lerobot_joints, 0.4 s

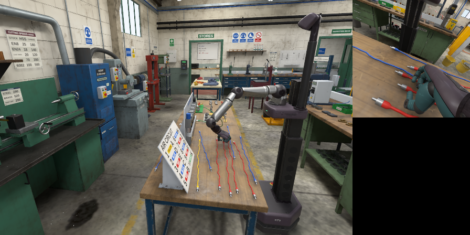R joints -11 91 38 46 144 -95 48, 496 189 20, -1 -34 -94, -100 1 0, 14, tips 17 27 107, 17 68 108, 6 43 74, -10 40 66, -21 39 60. Torso joints 879. Base. Camera 645 1697 709, 16 -94 -31, -99 -16 -2
{"j1.pos": -11.5, "j2.pos": 90.7, "j3.pos": 38.5, "j4.pos": 45.7, "j5.pos": 144.4, "j6.pos": -94.7, "j7.pos": 47.8, "grip.pos": 15, "thumb_x.pos": 16.9, "thumb_y.pos": 26.5, "thumb_z.pos": 106.7, "index_x.pos": 17.1, "index_y.pos": 67.7, "index_z.pos": 107.9, "middle_x.pos": 5.8, "middle_y.pos": 43.2, "middle_z.pos": 73.9, "ring_x.pos": -9.8, "ring_y.pos": 40.1, "ring_z.pos": 65.9, "little_x.pos": -21.5, "little_y.pos": 38.7, "little_z.pos": 59.7, "t1.pos": 878.8, "forward.pos": 0.0, "left.pos": 0.0, "turn_left.pos": 0.0}

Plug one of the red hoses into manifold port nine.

{"j1.pos": -11.3, "j2.pos": 91.4, "j3.pos": 38.3, "j4.pos": 45.5, "j5.pos": 144.1, "j6.pos": -94.2, "j7.pos": 47.5, "grip.pos": 7, "thumb_x.pos": 17.9, "thumb_y.pos": 33.5, "thumb_z.pos": 103.7, "index_x.pos": 18.1, "index_y.pos": 60.7, "index_z.pos": 104.9, "middle_x.pos": 5.8, "middle_y.pos": 43.2, "middle_z.pos": 71.9, "ring_x.pos": -9.9, "ring_y.pos": 40.1, "ring_z.pos": 63.9, "little_x.pos": -21.5, "little_y.pos": 39.7, "little_z.pos": 57.7, "t1.pos": 878.8, "forward.pos": -0.2, "left.pos": 0.1, "turn_left.pos": 0.0}
